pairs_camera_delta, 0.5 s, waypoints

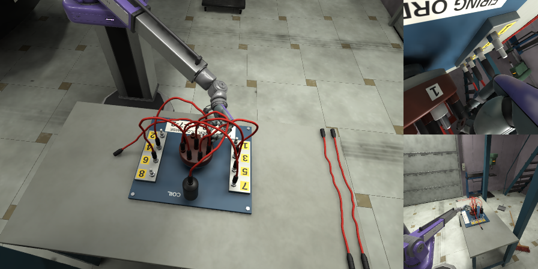R 38 9 853, -53 56 -64, 76 65 -7, 5, tips 19 33 124, 23 58 122, 5 48 120, -8 28 64, -17 31 56. Base. Camera 823, 2 -57 -82

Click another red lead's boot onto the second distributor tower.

position x=-2 y=-1 z=+2 rotation rx=+0.9 ry=+0.6 rz=-0.5 grip=-5 thumb thumb_x=-3 thumb_y=+6 thumb_z=-5 index index_x=+0 index_y=+3 index_z=+0 middle middle_x=+1 middle_y=+13 middle_z=+1 ring ring_x=+0 ring_y=+1 ring_z=+6 little little_x=+0 little_y=+1 little_z=+12 | base forward=+0 left=+0 turn_left=+0.0
